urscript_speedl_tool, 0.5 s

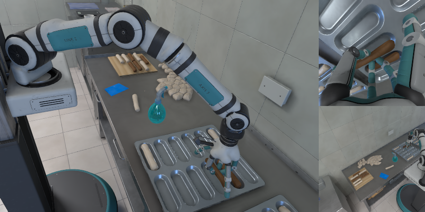R 270 651 532, 0 100 0, 93 0 38, 21, tips 0 -19 147, 99 -33 140, 11 14 147, -11 14 147, -99 -32 140. Base. Camera 1467, 5 58 81, 100 -8 0

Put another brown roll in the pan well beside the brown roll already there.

speedl(in_tool([0.002, -0.001, 0.035, 0.00, 0.00, 0.00]), a=5)
rq_move(245)
set_thumb([0.000, 0.000, 0.000])
set_index([0.000, 0.000, 0.000])
set_middle([-0.001, 0.003, 0.001])
set_ring([0.000, 0.000, 0.000])
set_little([0.002, 0.000, 0.000])
set_base([0.000, 0.000, 0.000])
